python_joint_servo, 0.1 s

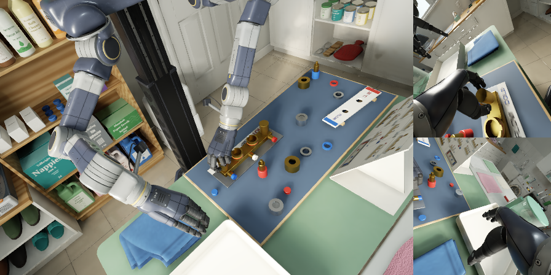R joints 66 59 -67 80 74 -72 -32, 542 -338 190, 0 0 -100, 82 57 0, 96, tips 15 -12 123, 21 106 124, 4 106 125, -13 107 122, -28 104 102. L joints -7 97 -144 82 -19 2 128, 413 -108 80, 0 0 -100, -20 98 0, 43, tips 15 -18 124, 24 -76 125, 6 -76 126, -10 -41 64, -21 -38 59. Torso joints 707. Base. Camera 894 -388 780, -62 33 -71, 64 74 -22
right.servo_j([1.146, 1.028, -1.169, 1.399, 1.285, -1.260, -0.560])
right.gripper.move(0.096)
right.move_thumb(0.015, -0.012, 0.123)
right.move_index(0.021, 0.106, 0.124)
right.move_middle(0.004, 0.106, 0.125)
right.move_ring(-0.013, 0.107, 0.122)
right.move_little(-0.028, 0.104, 0.102)
left.servo_j([-0.117, 1.687, -2.519, 1.438, -0.330, 0.041, 2.227])
left.gripper.move(0.043)
left.move_thumb(0.015, -0.018, 0.124)
left.move_index(0.024, -0.076, 0.125)
left.move_middle(0.006, -0.076, 0.126)
left.move_ring(-0.010, -0.041, 0.064)
left.move_little(-0.021, -0.038, 0.059)
torso.move(0.707)
base.move(0.000, 0.000, 0.000)

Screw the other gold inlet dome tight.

right.servo_j([1.143, 1.030, -1.169, 1.400, 1.284, -1.260, -0.555])
left.servo_j([-0.144, 1.711, -2.553, 1.481, 0.094, -0.067, 1.930])
left.move_thumb(0.014, -0.017, 0.124)
left.move_middle(0.007, -0.076, 0.126)
left.move_ring(-0.010, -0.041, 0.065)
left.move_little(-0.021, -0.039, 0.059)
